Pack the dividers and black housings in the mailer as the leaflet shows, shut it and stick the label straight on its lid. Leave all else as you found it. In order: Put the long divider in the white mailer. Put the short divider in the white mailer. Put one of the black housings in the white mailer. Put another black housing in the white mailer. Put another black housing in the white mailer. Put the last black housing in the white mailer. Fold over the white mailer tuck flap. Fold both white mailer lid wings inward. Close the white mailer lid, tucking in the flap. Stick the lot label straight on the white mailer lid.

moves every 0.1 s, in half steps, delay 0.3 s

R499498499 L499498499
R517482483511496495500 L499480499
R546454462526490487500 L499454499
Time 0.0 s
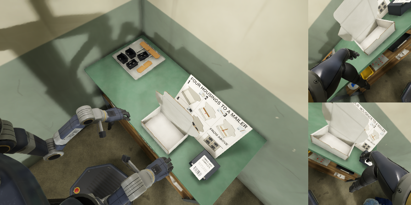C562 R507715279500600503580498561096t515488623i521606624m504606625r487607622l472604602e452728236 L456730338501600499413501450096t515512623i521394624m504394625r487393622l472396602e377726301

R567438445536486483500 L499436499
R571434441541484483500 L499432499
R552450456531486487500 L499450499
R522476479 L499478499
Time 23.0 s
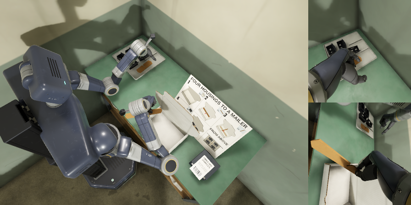C562 R503730356537592487501514599000t515537625i517552626m506545564r490543556l478542551e518717280 L503730461549587506550478416034t515487625i515419626m506457574r490460566l479461559e439728402

R558508451509556497500e469520458 L447580523486478546500
R558510451510556496500e468520464 L454568519485482536500
R556512452509554495500 L469548513487488524500
R549516456507550496500 L483522505491494511500
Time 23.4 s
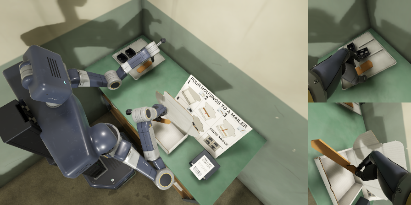C562 R516732345531593479543507590000t515537625i517552626m506545564r490543556l478542551e511720268 L493747467511599507567497426034t515487625i515419626m506457574r490460566l479461559e441722406

R539522466507540496500
R520534481503520497500
R506536492 L497498500
R499520499499500499500
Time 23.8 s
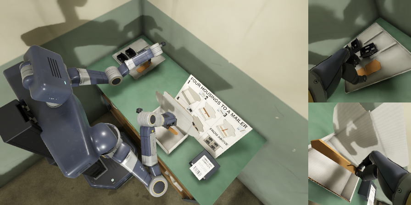C562 R527736335524594475573500568000t515538625i517552626m506545564r490543556l478542551e504725262 L489753469500600500572500430034t515487625i515419626m506457574r490460566l479461559e442719409

hold
hold
hold
Rt503510497i500496498
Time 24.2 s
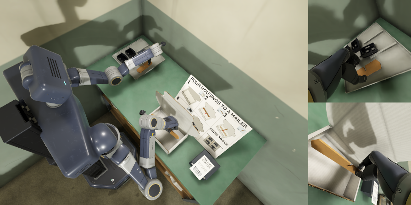C562 R528741334524593474575500567000t515538625i517552626m506545564r490543556l478542551e500727260 L489753469500600500572500430034t515487625i515419626m506457574r490460566l479461559e442719409

hold
R499498499
L496500501
hold
R497498500
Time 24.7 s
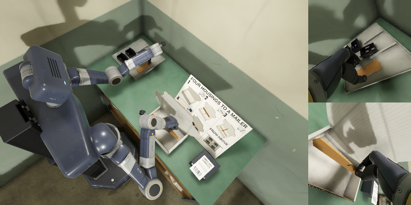C562 R528741334524593474574500567000t516537625i517552626m506545564r490543556l478542551e500727260 L489753469500600500572500430034t515487625i515419626m506457574r490460566l479461559e442719409

L497498500
hold
Lt500501500i500498500
Lt500507501i500491501
Lt500516500i500482500
Lt500521499i500480498
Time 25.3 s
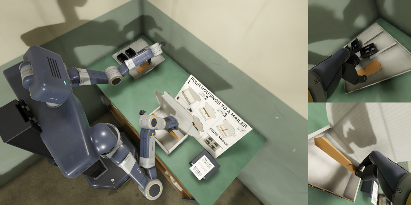C562 R528741334524593474574500567000t516537625i517552626m506545564r490543556l478542551e500727260 L488753469500600500572500430035t515487625i515419626m506457574r490460566l479461559e442719409

Lt500517498i500486497
hold
hold
hold
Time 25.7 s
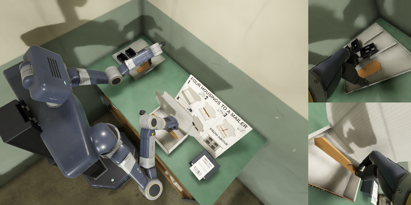C562 R528741334524593474574500567000t516537625i517552626m506545564r490543556l478542551e500727260 L488753469500600500572500430067t515509624i515397624m506457574r490460566l479461559e442719409

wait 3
R496524498503504497500e481508488 Lt500490501i500512502
R496550498506506494500e460518478 Lt500484501i500518498
R496556498506506494500e454520478 Lt500486498i500515495
R497550497503504494500 Lt500489493i500511488
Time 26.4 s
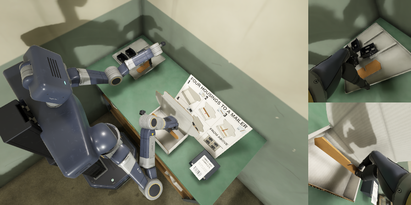C562 R528742334524593474575499566000t516537625i517552626m506545564r490543556l478542551e498728259 L488753469500600500572500430070t515511623i515395624m506457574r490460566l479461559e442719409

R496538498502502496500 Lt500492491i500504493
R497528500 Lt500497495i500504493
R497524500t502511496 Lt500496492i500502496
R497522500 L497500500t500498499i500502500
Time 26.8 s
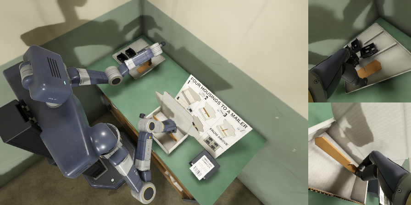C562 R528754333527593476577494563000t516537625i517552626m506545564r490543556l478542551e489731254 L488753469500600500572500430040t515492620i515417616m506457574r490460566l479461559e442718409

R497512500 L497506500t500496498i500503500m500500497r500500498l500500498
L497514500t500499499i500500499m500500501r499500500l500500501
L497534500t500497498i500502498m500500499r500500499l500500499
L499550499m500500497r500499498l500499498
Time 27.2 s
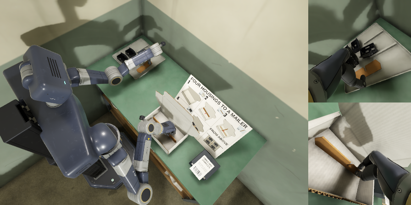C562 R528759334527593476577494563000t516538624i517552626m506545564r490543556l478542551e487732253 L488754469500600500572500430034t515488614i515420613m506457574r490460566l479461559e442719409

L499552499t500501497i500499499m500500501r500500501l500500501
L499544499t500502498l500500502
L497532500t500502498i500498500
L497520500
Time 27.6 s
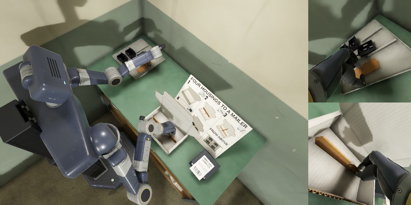C562 R528759334527593476577494563000t516538624i517552626m506545564r490543556l478542551e487732253 L489762469500600500572500430030t515485612i515422611m506457571r490460564l479460557e441721408

L497510500
hold
hold
hold
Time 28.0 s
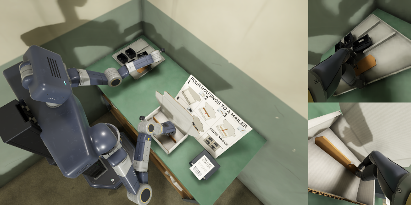C562 R528759334527593476577494563000t516538624i517552626m506545564r490543556l478542551e487732253 L489769469500600500572500430033t515487609i515420610m506457574r490460566l478461560e441721408

hold
Lt501500501
Lt501498500i500501500
L497504500t501496499i500504499m500500497r500499498l501500498
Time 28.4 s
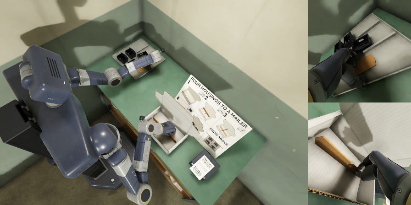C562 R528759334527593476577494563000t516538624i517552626m506545564r490543556l478542551e487732253 L489769469501600500572500430033t515487609i515420611m506457574r490460566l478461560e441721408

L497506500r500500497
L497508500m500500497r500500497l501500497
Lt501497499m500500497r500500497
L496508498m500500497r500500497l500500498
Lm500500497r500499498l500500498
Lr500499498l500499498
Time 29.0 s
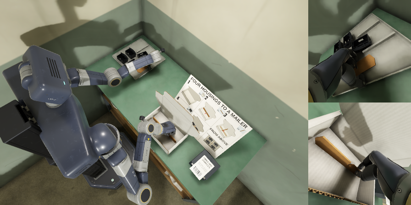C562 R528759333527593476577494563000t516538624i517552626m506545564r490543556l478542551e487732253 L489769469501600500572499430029t515484608i516424610m506457570r490460562l479461556e441721408

hold
Rt500505498i500498499 Lt501497500i500501499m500499498r500499498l500499499
Rt500499500i500501500 Lt501495499i501503497l500499498
Rt500499500i500502501 Lm500499498r500499498
Rt500498500i499504501 Lt502493498i501504498m500500498
Rt500498500i499505501 Lm500500498r499499498l500500499
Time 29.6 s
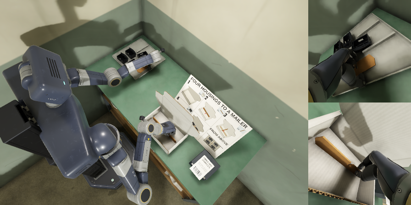C562 R528759334527593476577494563000t515536625i517551625m506545564r490543556l478542551e487732253 L489769469501600500572499430027t515483607i516425608m506456566r490459559l478459553e441721408

Rt500493500i498512500m500499503r500499502l500499501
Rt500493500i499511500m500499506r500500504l501498503
Rt500497500i499507499m500499504r500499504l501497504 L497500500500500500500
Rt500502500i500502500m500498504l501499505
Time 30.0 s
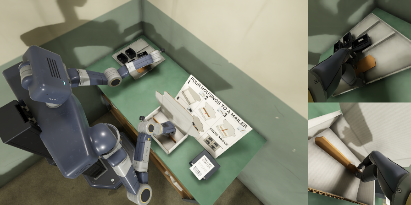C562 R528759333527593476577494563003t515532625i516556627m506544564r490543557l478541552e487732253 L489769469501600500572499430024t515481606i517427606m506455564r490458557l478459552e441721408

Rm500499504r500497504
Ri500499500r500498504l500500503 Lt500498500i500502501
Li500501501
Rm500501502r500500502l500500502 Lt500498500i500502501
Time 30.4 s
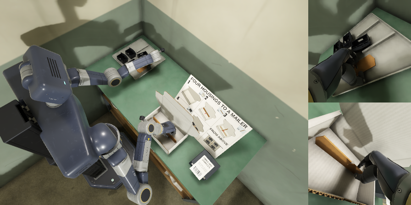C562 R528759334527593476577494563007t515531625i515563626m506542571r490541562l479539557e487732253 L489769469502600499572499430019t517476606i517429606m506455564r490458557l478459552e441721408

Lt501497500i500503500
Rr500500501
Lt500497499i500503500
hold
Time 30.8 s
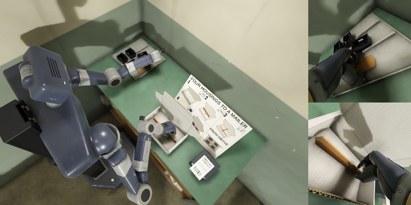C562 R528759334527593476577494563006t515531625i515562626m506543574r490540565l479539560e487732253 L489769469501600500572499430015t517474606i517432606m506455564r490458557l478459552e441721408

Lt500498500i500502500
Lt500498500i500502500
Li500502500
Lt500498500i500502500
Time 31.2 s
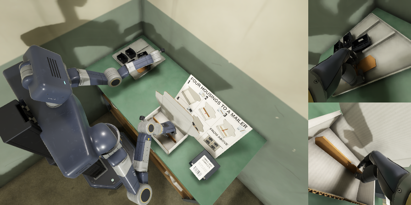C562 R528759334527593476577494563006t515531625i515562626m506543574r490540566l479539560e487732253 L489769469501600500572499430010t517471605i518435606m506455564r490458557l478459552e441721408

Lt501498500i500502500
Lt501498500i500502500
Lt501498499i500502500
Lt500498499i500502500
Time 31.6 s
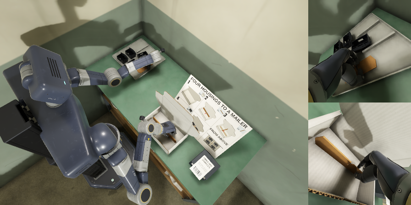C562 R528759334527593476577494563006t515531625i515562626m506543574r490540566l479539560e487732253 L489769469501600500572499430006t517468605i518437606m506455564r490458557l478459552e441721408

Lt500498500i500502500
Lt500498500i500502500
Lt500498500
Lt500498500i500502500
Lt500498500
Li500502500
Lt500498500
Li500502500
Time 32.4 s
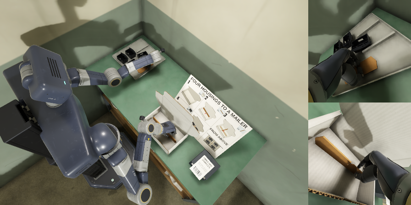C562 R528759334527593476577494563006t515531625i515562626m506543574r490540566l479539560e487732253 L489769469501600500572499430000t518463605i519442606m506455564r490458557l478459552e441721408

Lt500498500
hold
Lt500498499i500502500
hold
Lt500499500
Lt500499500i500501500
Lt500499500i500501500
L497502500t500499500i500502500
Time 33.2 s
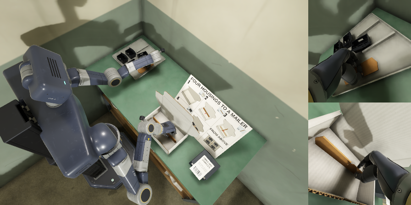C562 R528759334527593476577494563006t515531625i515562626m506543574r490540566l479539560e487732253 L489769469501600500572499430000t518459604i519445606m506456564r490458557l478459552e441721408

L497504500t500499500
L490506498t500498500
L483506497
L479504495t500500501i500499502
L477504497t500498500i500501501m500500501r500500501l501500501
L477504499l501500500
